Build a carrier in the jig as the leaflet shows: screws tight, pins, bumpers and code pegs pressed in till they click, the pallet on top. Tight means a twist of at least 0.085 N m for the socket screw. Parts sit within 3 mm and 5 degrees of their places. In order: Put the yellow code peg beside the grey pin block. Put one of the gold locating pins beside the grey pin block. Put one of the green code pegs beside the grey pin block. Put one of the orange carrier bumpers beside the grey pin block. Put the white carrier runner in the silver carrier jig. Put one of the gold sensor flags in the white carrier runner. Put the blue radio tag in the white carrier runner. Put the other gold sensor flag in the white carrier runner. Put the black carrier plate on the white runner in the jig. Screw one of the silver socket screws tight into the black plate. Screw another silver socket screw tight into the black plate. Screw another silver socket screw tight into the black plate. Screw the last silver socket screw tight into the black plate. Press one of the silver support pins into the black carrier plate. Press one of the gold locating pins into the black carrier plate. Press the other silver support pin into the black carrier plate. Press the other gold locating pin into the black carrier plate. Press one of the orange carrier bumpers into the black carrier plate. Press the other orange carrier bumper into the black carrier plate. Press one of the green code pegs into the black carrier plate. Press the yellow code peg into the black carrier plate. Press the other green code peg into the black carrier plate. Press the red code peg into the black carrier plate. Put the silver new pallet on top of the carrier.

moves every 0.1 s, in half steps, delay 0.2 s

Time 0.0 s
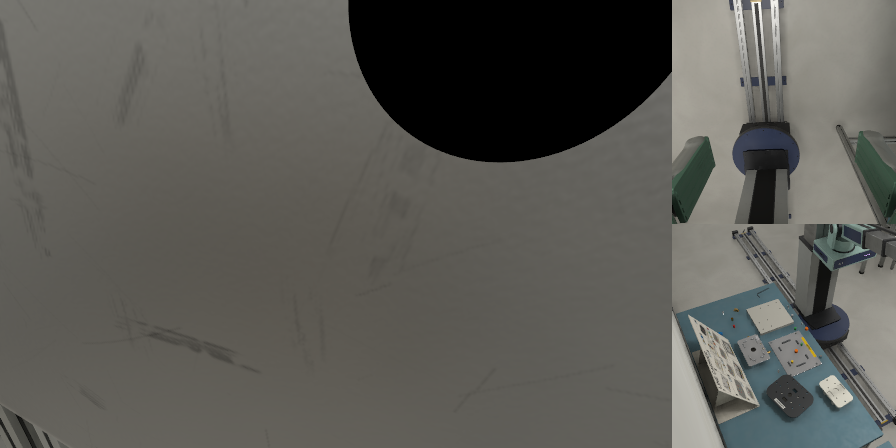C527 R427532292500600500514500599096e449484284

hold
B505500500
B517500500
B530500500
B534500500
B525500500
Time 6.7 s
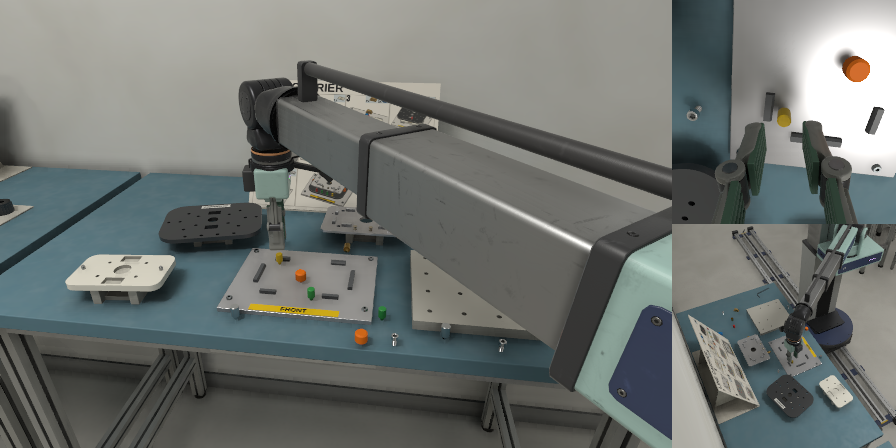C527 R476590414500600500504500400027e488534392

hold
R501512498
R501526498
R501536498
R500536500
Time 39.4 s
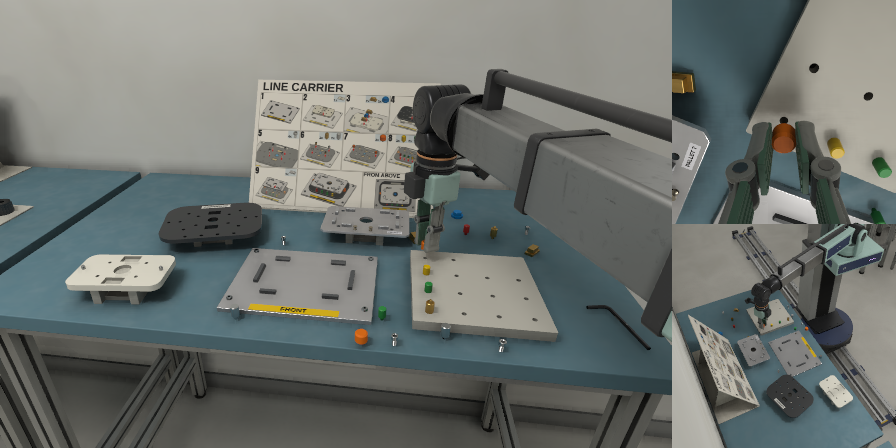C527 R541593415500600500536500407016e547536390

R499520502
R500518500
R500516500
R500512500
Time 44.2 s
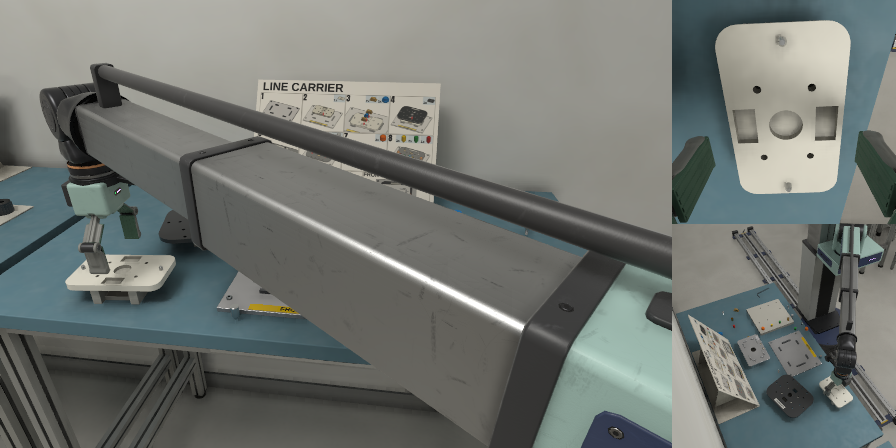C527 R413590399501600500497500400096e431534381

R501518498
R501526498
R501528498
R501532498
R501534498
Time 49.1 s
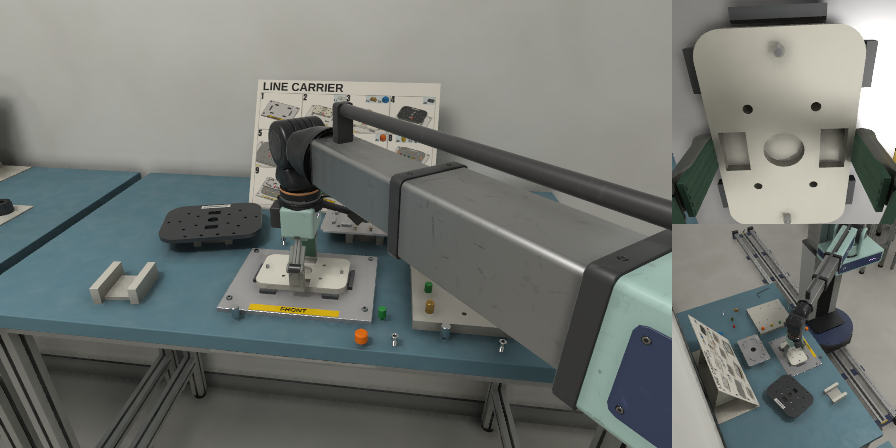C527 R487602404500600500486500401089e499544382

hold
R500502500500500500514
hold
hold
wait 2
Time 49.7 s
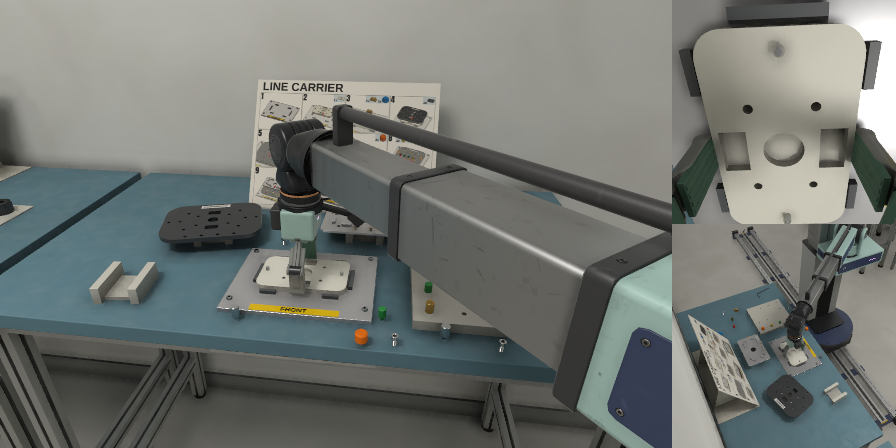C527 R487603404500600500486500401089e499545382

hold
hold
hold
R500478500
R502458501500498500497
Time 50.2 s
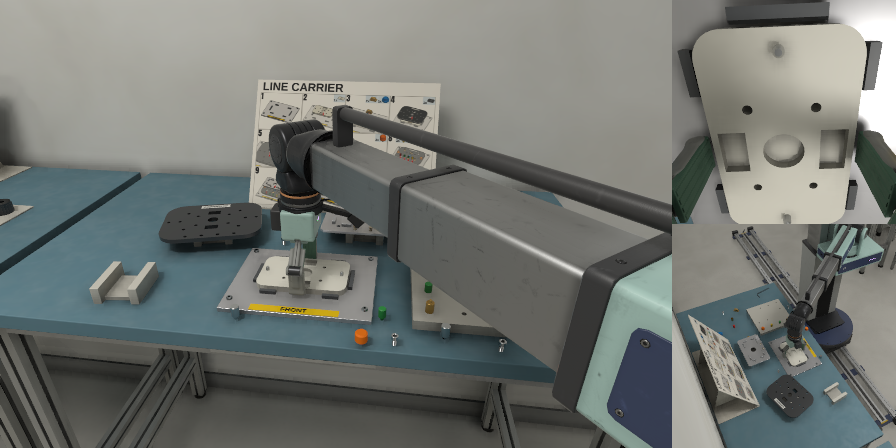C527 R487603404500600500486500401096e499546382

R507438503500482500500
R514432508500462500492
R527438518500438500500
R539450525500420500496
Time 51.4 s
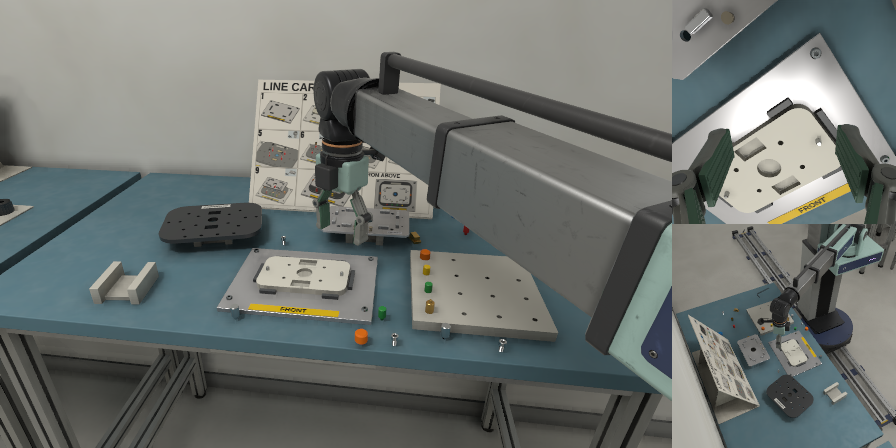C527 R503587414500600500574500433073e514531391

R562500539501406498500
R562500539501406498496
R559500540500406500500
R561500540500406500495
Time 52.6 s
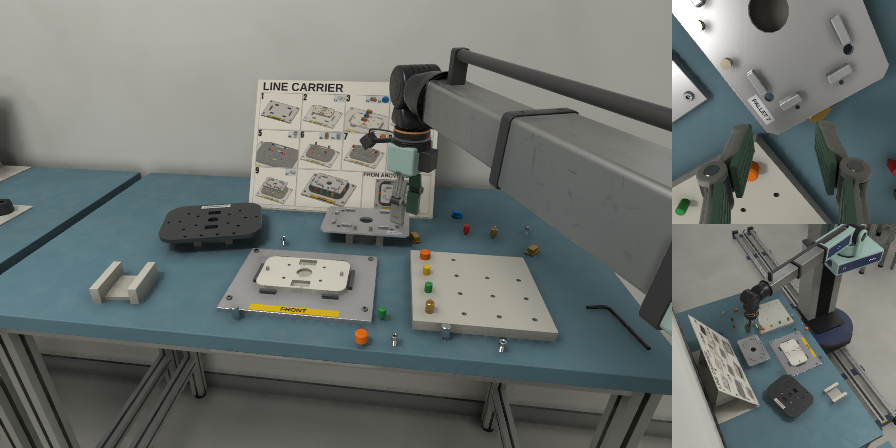C527 R534588433500600500563501578045e540532409

R525536517500444500500
R513540510503464499500
R503530503
hold
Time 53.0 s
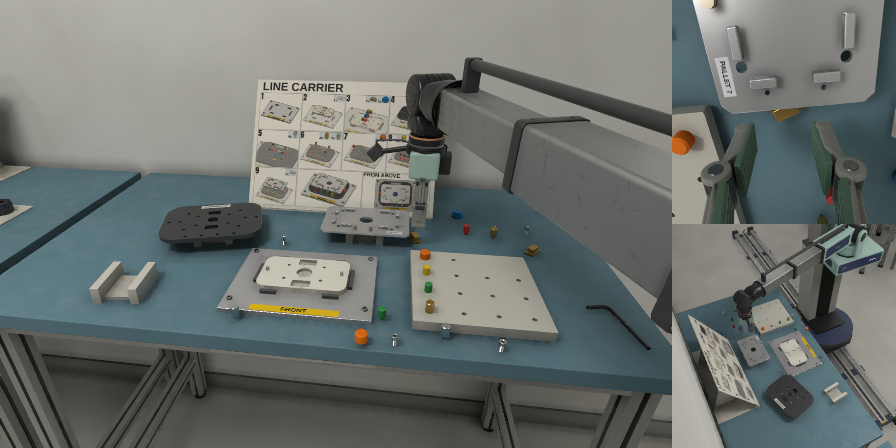C527 R542592438500600499521501598041e547536414

R500506500500498500500
hold
hold
hold
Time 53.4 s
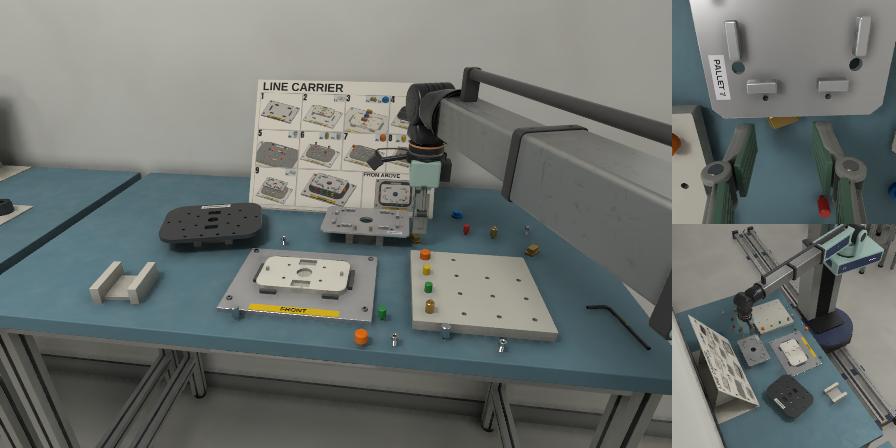C527 R542596438500600500514500599041e547539414

R501510498500502500500
R501520498
R501528498
R500528500
R500520500
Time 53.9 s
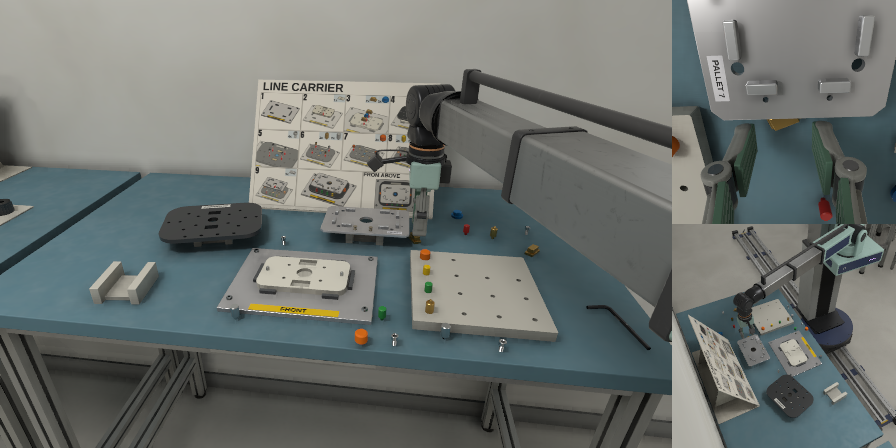C527 R542597438500600500514500599041e547540414

hold
hold
R500500500500500500473
hold
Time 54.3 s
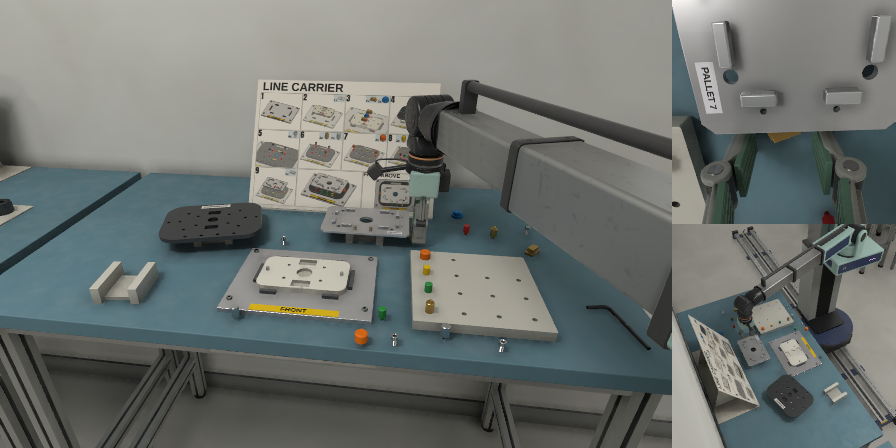C527 R542601438500600500515500599041e547543414

hold
hold
hold
hold
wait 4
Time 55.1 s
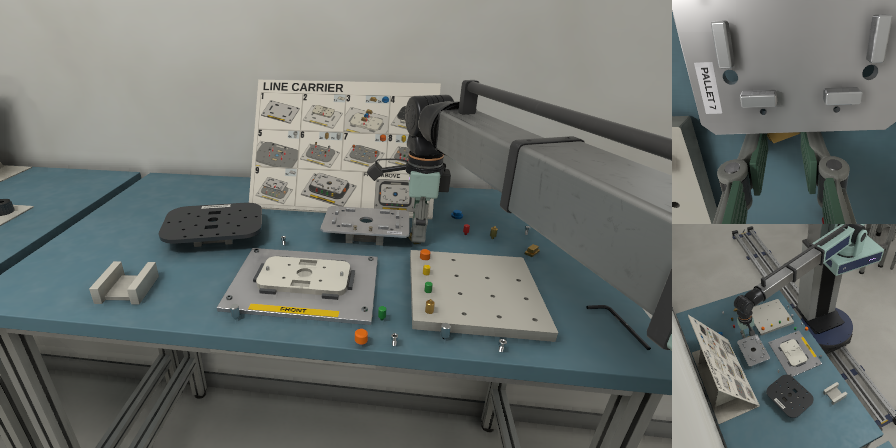C527 R542601438500600500515500599025e547543414

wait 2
R507482494
R513462490500498500500
R508438486500492500500
R492426482500482500500
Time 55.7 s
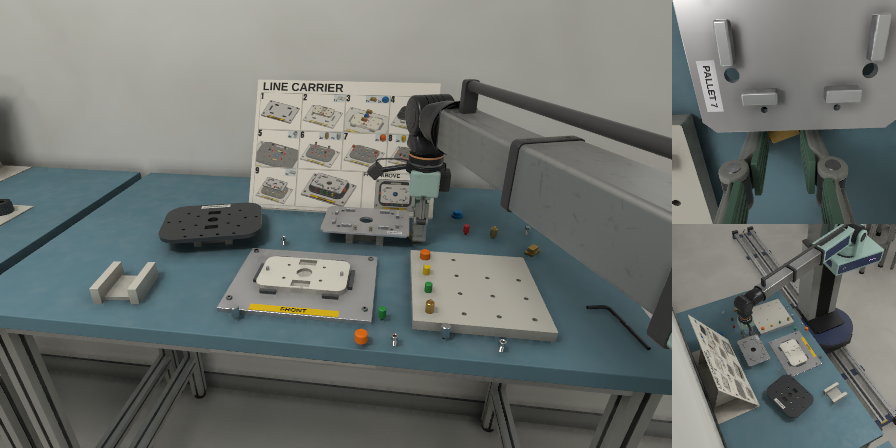C527 R543600438500600500515500599023e547543414

R457430473500464500500
R422440463500448500500
R392460453500436500500
R376478449500430500500
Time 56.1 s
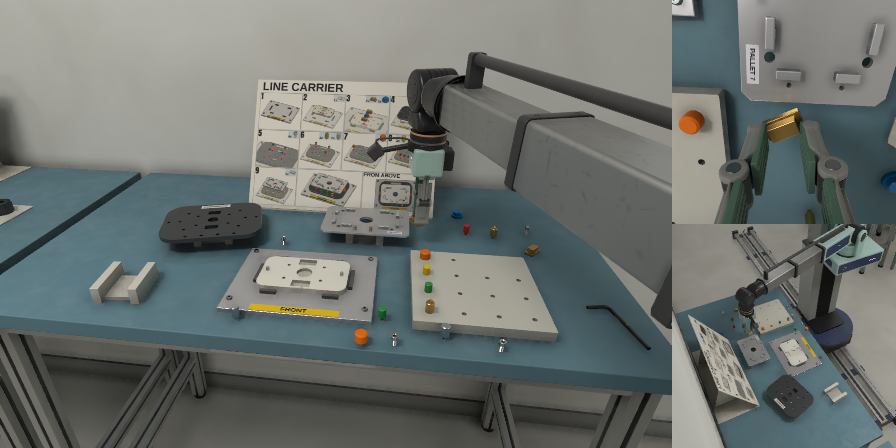C527 R540588434500600500502500600023e547533411

R370490444500426500500
R366498442500424500500
R366502442499424502500
R368506443499426502500
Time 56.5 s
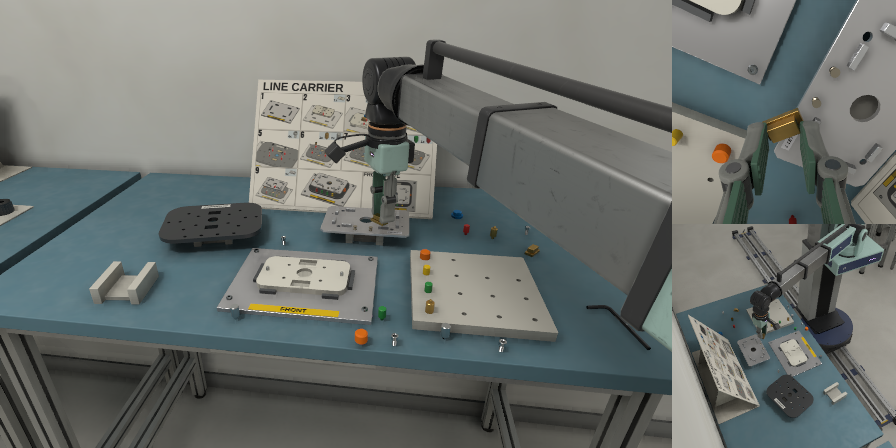C527 R523584427500600500467500595023e530529403

R374518448499430502500
R387532453500434500500
R419544466500446500500
R450546479500458500500
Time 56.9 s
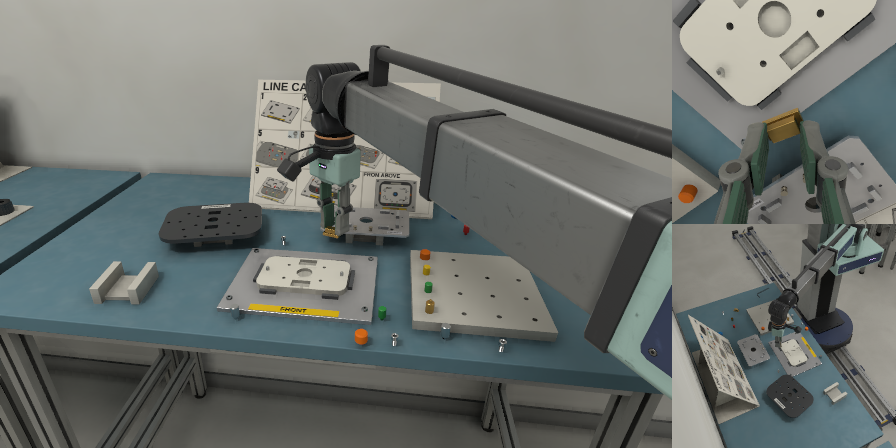C527 R498586417500600500427500569023e511530395

R478534491499476502500
R493518497499488502500
hold
hold
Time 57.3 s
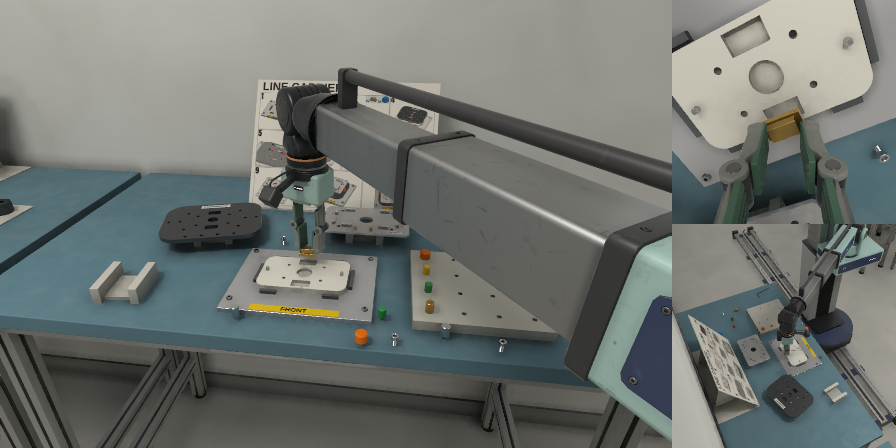C527 R489593413500600500414500550023e501536391

hold
R501510498
R501518498
R501522498501502498500
R500520500
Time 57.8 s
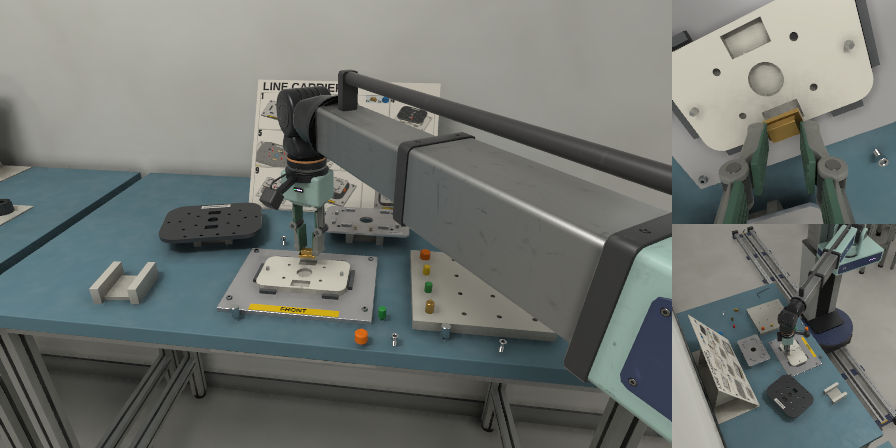C527 R489593413500600500413500549023e501537391

R500518500
R500516500500500500500
hold
hold
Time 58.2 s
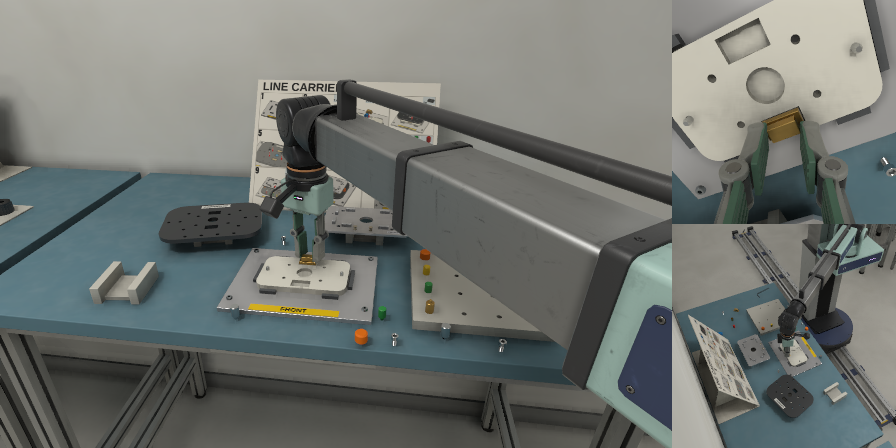C527 R489597413500600500413500550023e501540390

hold
hold
R500502500500500500514
R500502500500500500512
hold
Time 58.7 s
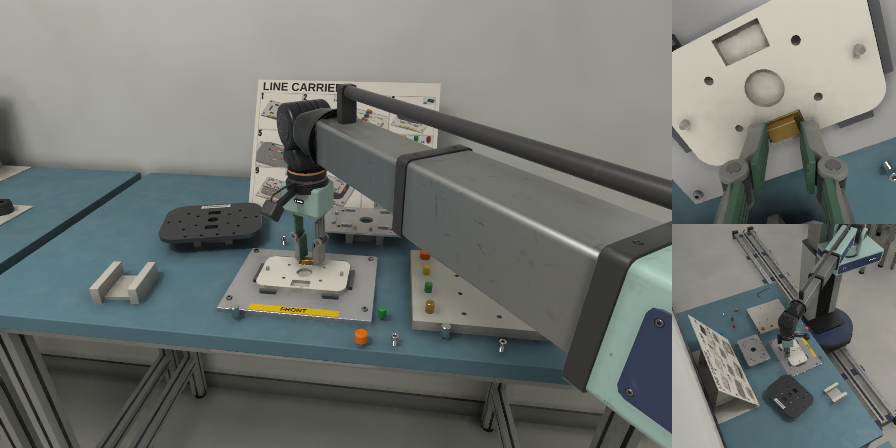C527 R489598413500600500413500550023e501541390

hold
hold
hold
hold
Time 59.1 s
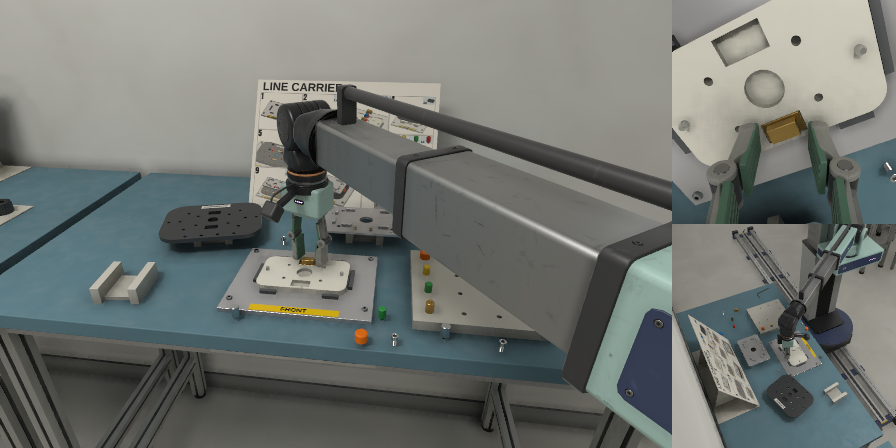C527 R489598413500600500413500550035e501541390

hold
R500480500
R506460500
R528442505500498500500
R554438510500496500500
R588448517500492500500
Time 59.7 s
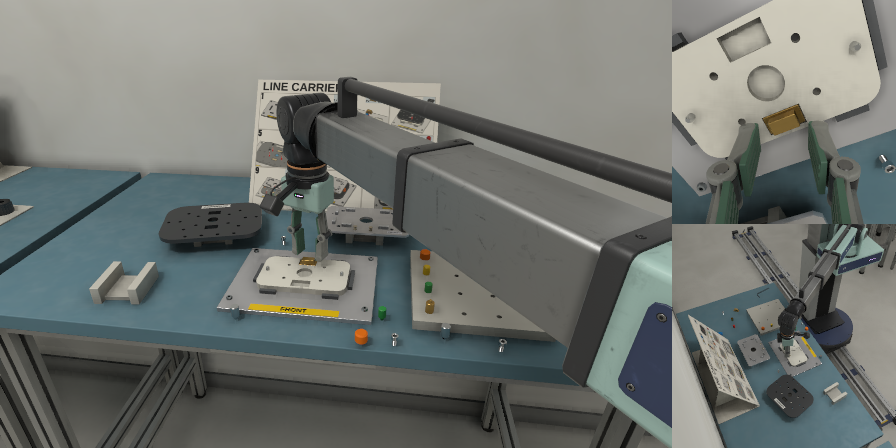C527 R490596413500600500413500550035e501539390

R614464523500492500503
R630482526500490500503
R636492528500492500503
R638498527498490499496
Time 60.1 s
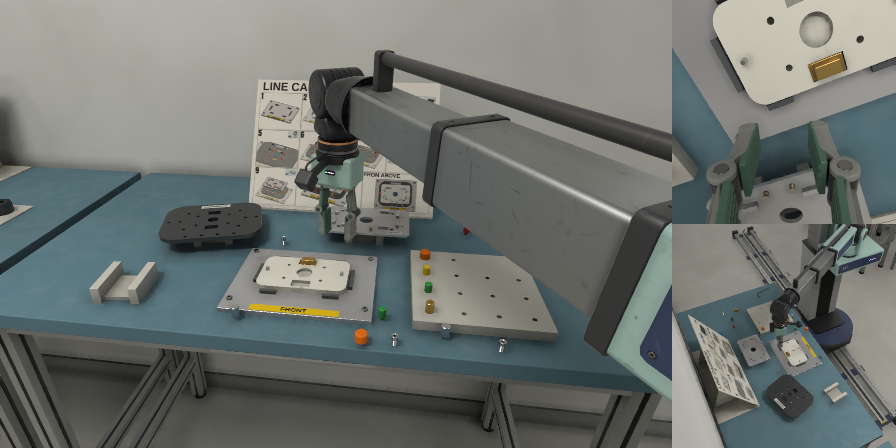C527 R505586416500600500411500547038e512531392

R637500529498492499500
R637500529500490500500
R637500529501492498500
R636500532501490498500
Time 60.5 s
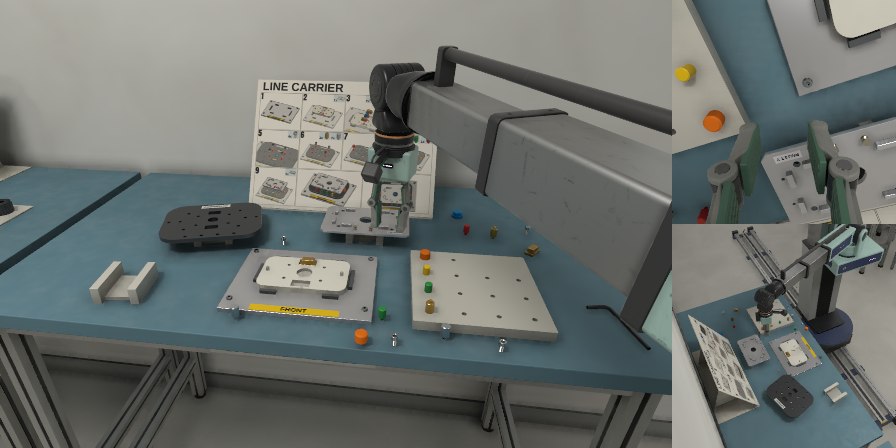C527 R527586421500600500409500542034e532530396

R634500538501492498500
R628500551500492500500
R620500565500492500500
R602500588500490500500
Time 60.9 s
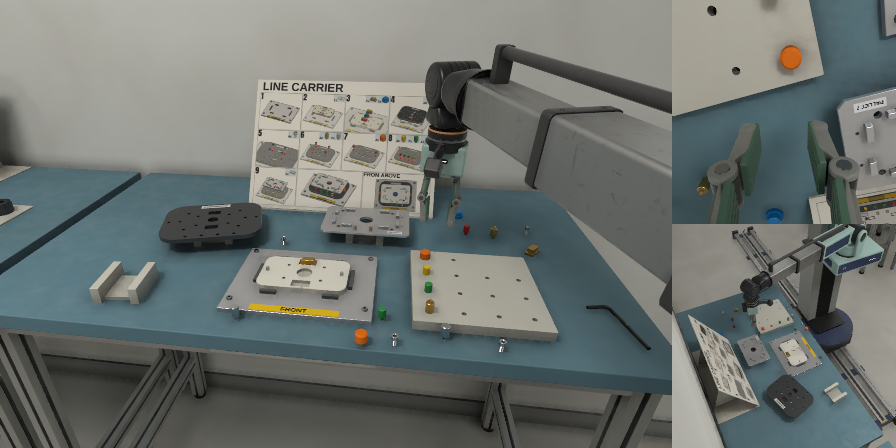C527 R550586426500600500407500537034e552530401

R581500607501490498503
R551502623501490498503
R526508630501492498503
R510524623500492500496
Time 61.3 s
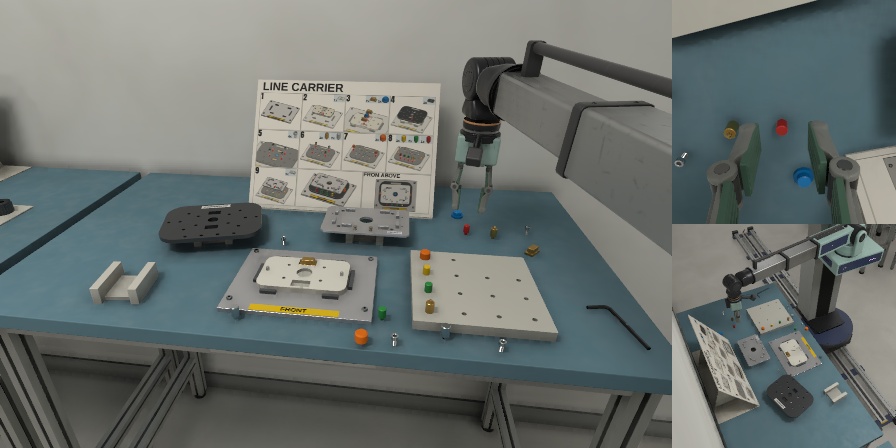C527 R567586441500600500405500532038e567530414

R503540607500492500500
R502550574
R499552545
R499536519
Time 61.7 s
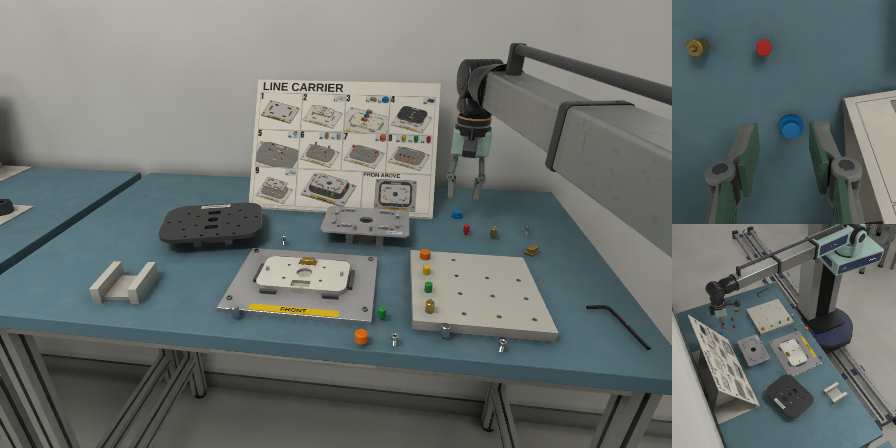C527 R569590461500600499404500527033e570533434

R500518506502498501500
hold
hold
hold
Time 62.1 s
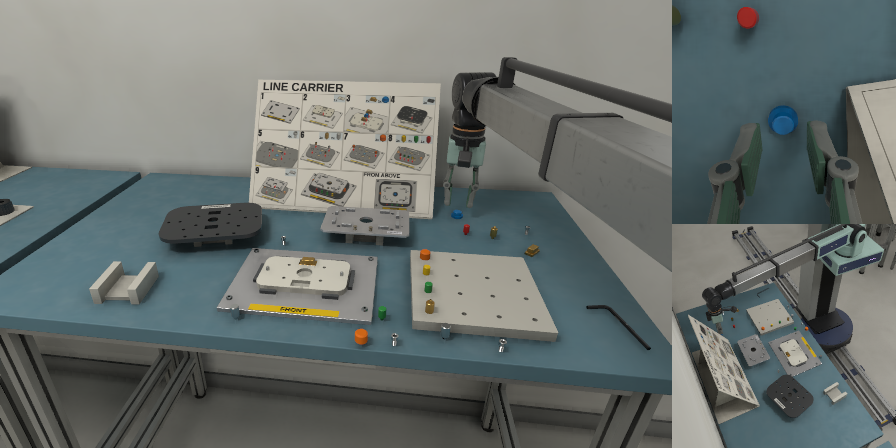C527 R569595465500600500403500526033e570539440

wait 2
R502512501
R502524501
R504532502
R502530501
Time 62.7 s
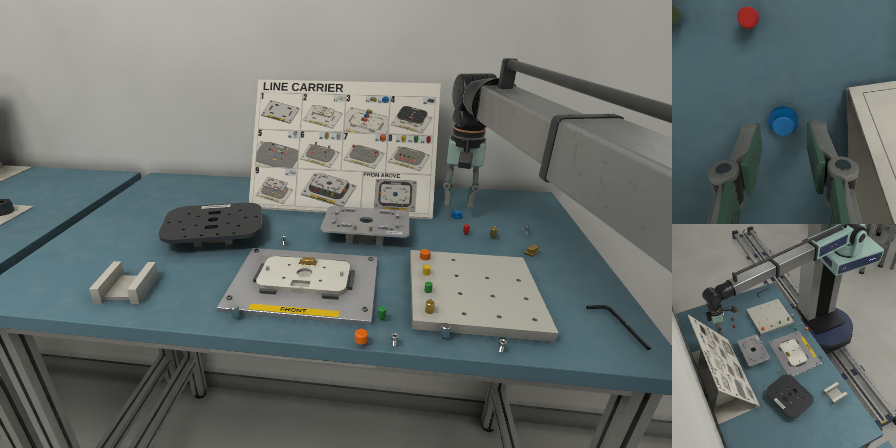C527 R569596465500600500403500526033e570539439

R500520500
hold
hold
R500500500501500498475
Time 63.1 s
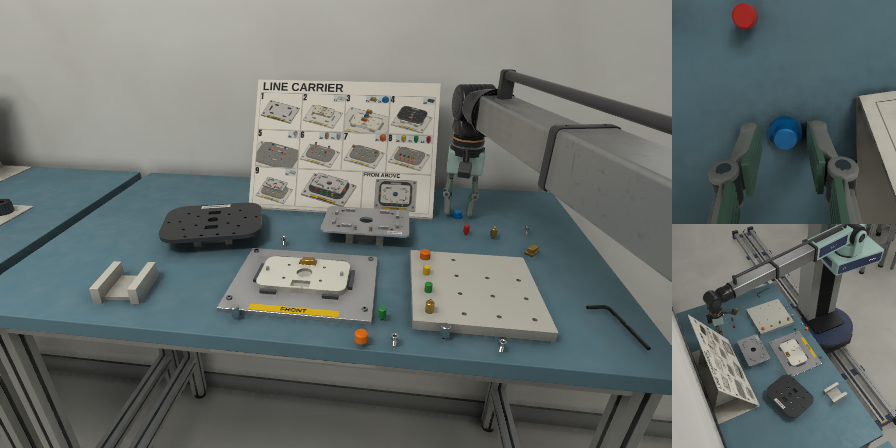C527 R569601465500600500403500526033e571543440

hold
hold
hold
hold
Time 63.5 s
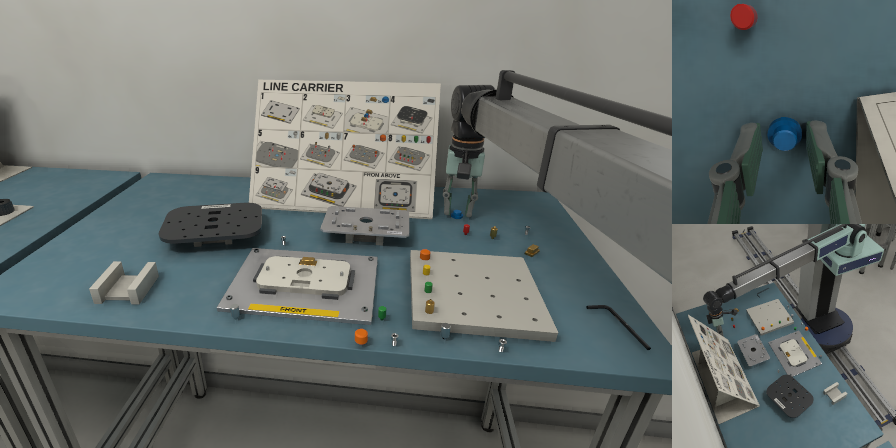C527 R569601465500600500403500526027e570544440

hold
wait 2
R500480500
R500458494
R501438472
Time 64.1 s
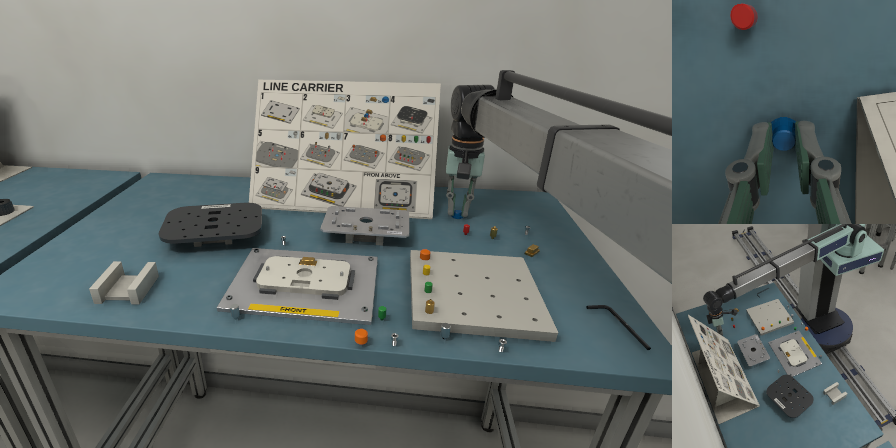C527 R569601465500600500403500526016e570544439

R500432444
R499444409
R496462384
R485480368
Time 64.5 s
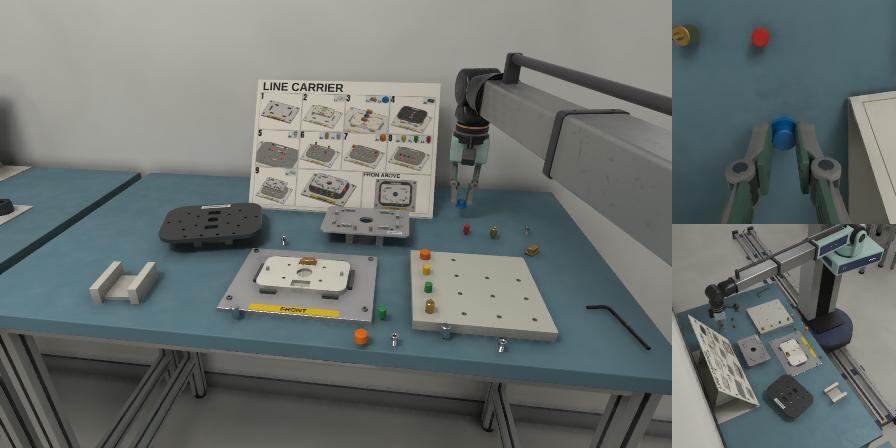C527 R569592459500600501403500526016e570536436

R468494368
R440498378
R414500393
R394500411
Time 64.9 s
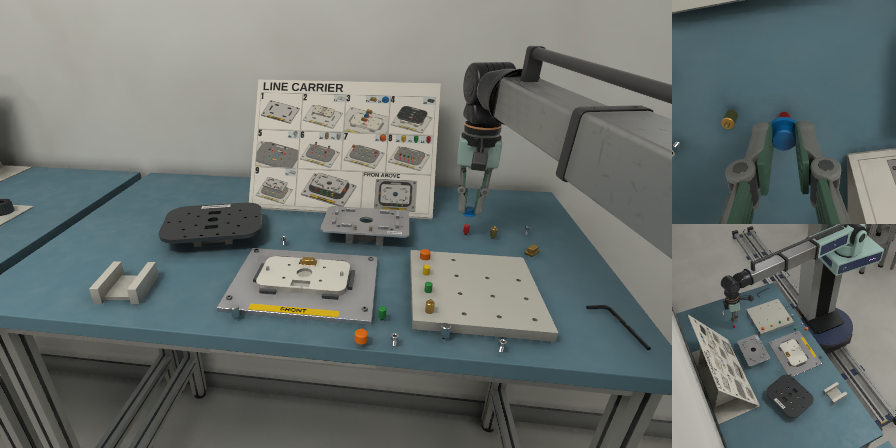C527 R567588441500600501403500526016e569532416

R379500426497500501500
R371500440
R367500449
R365500455
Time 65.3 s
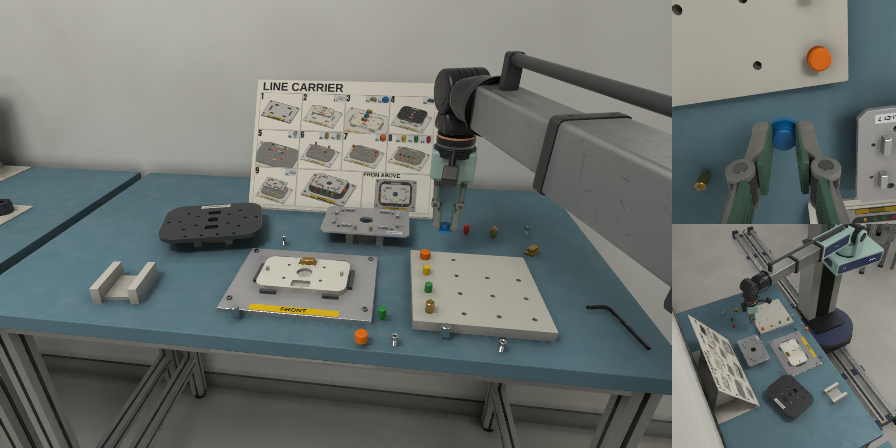C527 R548588423501600500403501526016e555532400

R364500457
R364500457
R364500457
R364502457
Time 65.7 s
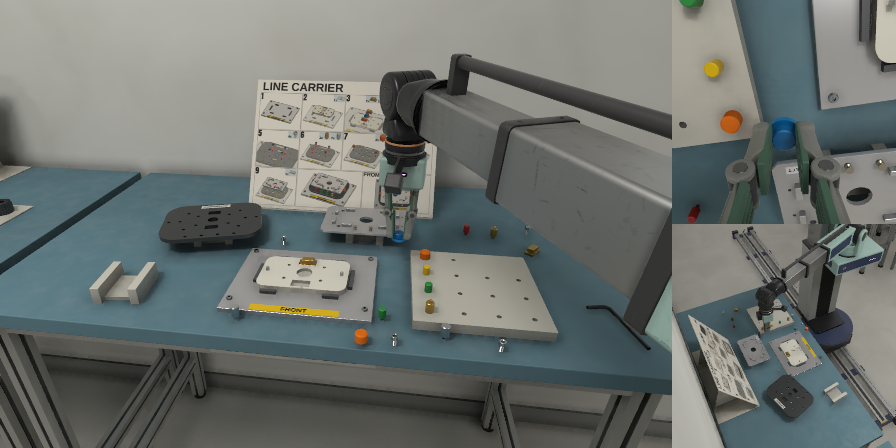C527 R526588416501600500403501526016e535532392

R364504457
R370510459
R381516464
R410526471
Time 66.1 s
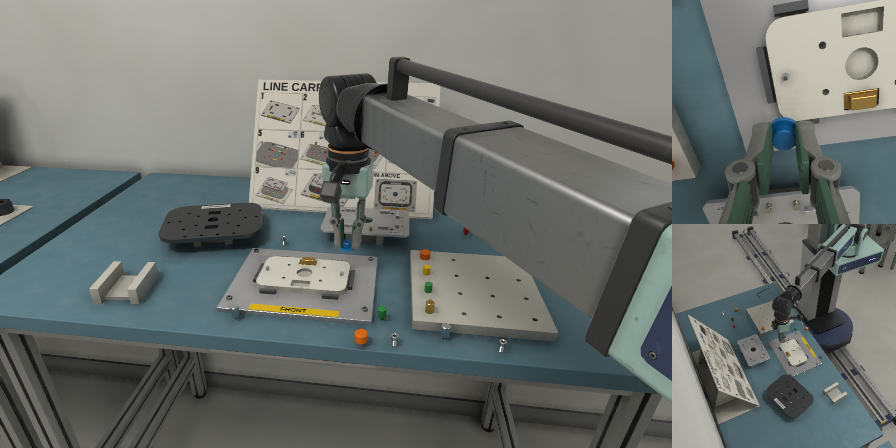C527 R503588408501600500403501526016e516532386

R439532481
R468526489
hold
hold
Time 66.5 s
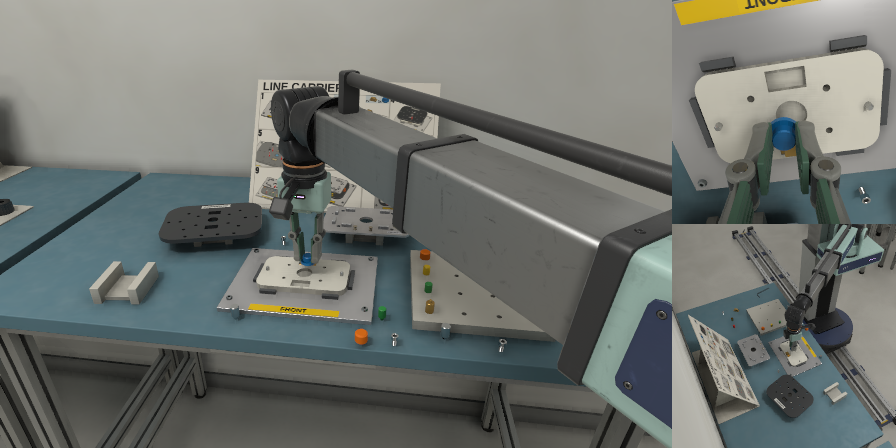C527 R488592404500600500403500526016e501535382

hold
hold
R500510500
R500518500
R498522499
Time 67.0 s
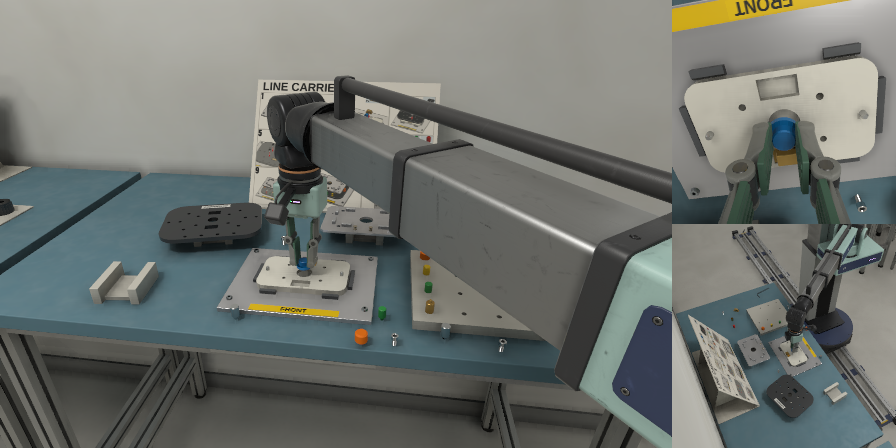C527 R487594403500600500403500526016e500537382

R498518499
R500516500
R500514500
R500512500
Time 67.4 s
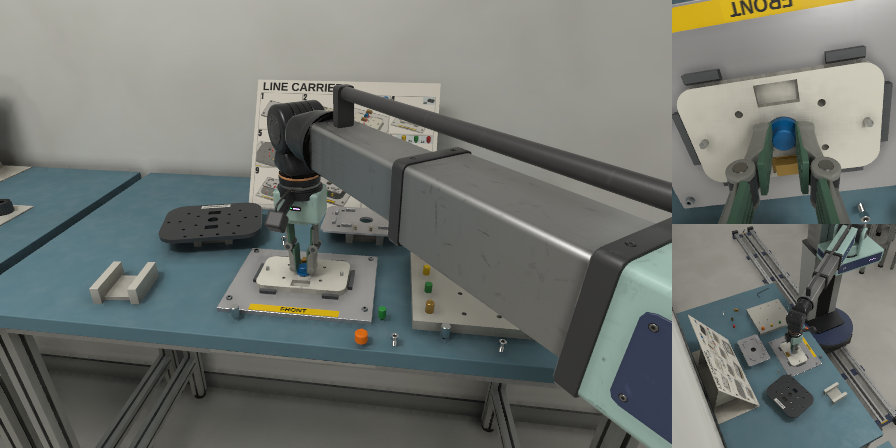C527 R487597403500600500403500526016e499539381

hold
hold
R500502500500500500514
R500502500500500500511
hold
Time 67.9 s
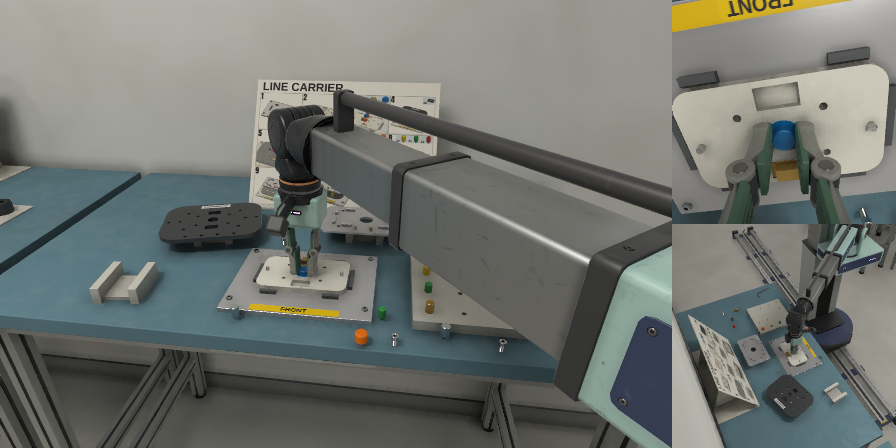C527 R487598403500600500403500526016e499541381

hold
R500500500
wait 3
R502482501
R508466501500504500504
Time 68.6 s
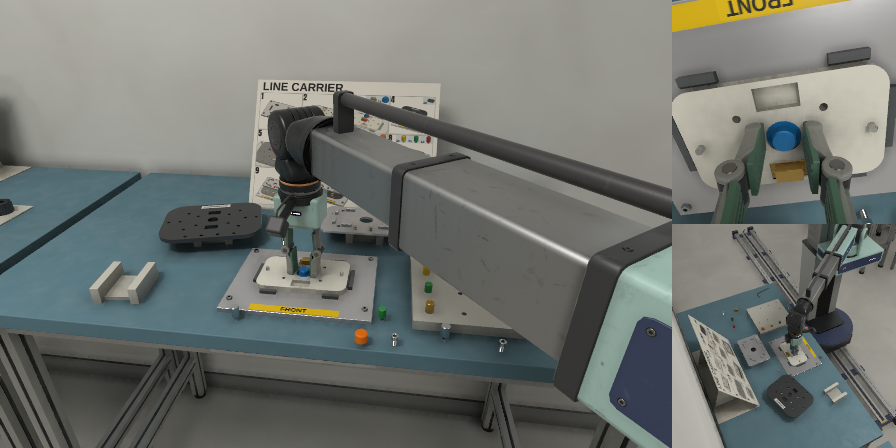C527 R487598403500600500403500526028e499541381

R530454506500518500500
R558454511500536500500
R589464520500554500500
R614476523500566500500
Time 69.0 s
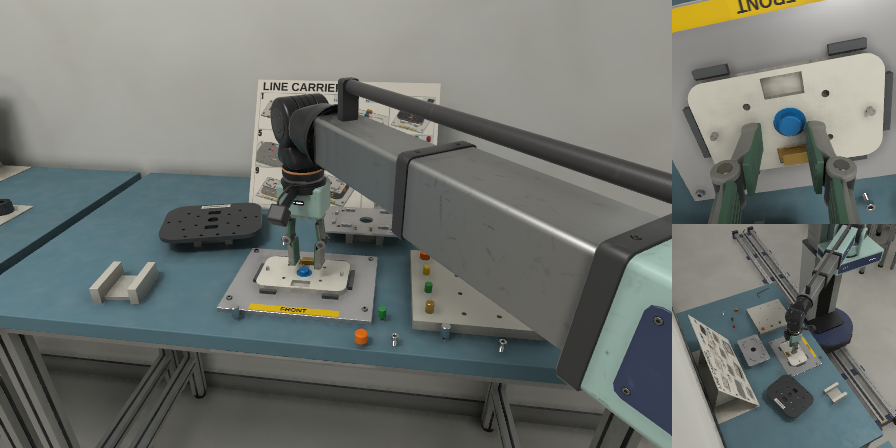C527 R490593404500600500405500531032e501537382

R627490527500574500500
R632496526501576498500
R634498527501576498500
R634498527501576498500
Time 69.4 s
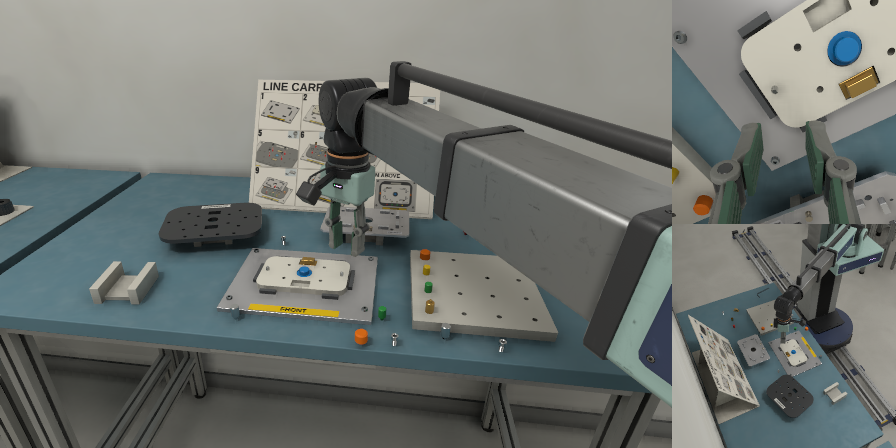C527 R508589408500600500423500564032e516533384

R633500529500576500500
R633500529500576500504
R634500527500576500500
R634500527501576498500
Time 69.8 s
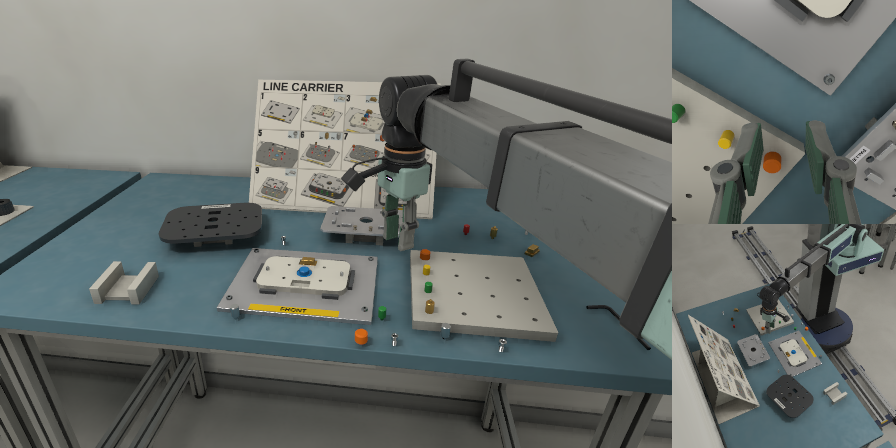C527 R531589412500600500458500591032e535533388

R634500527501576498500
R633500529501576498500
R634500527500576500500
R634500527500576500500
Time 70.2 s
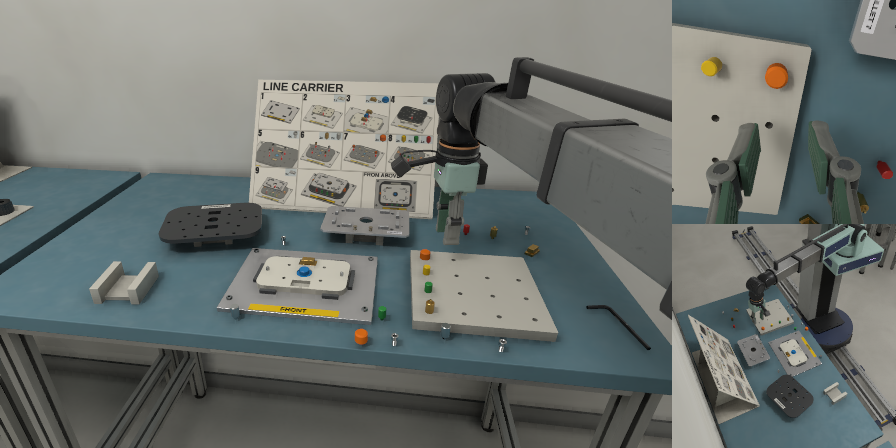C527 R553589417500600500501500600036e554533392

R634500527500576500500
R631504528500574500504
R624512525501572498500
R612522523501566498500
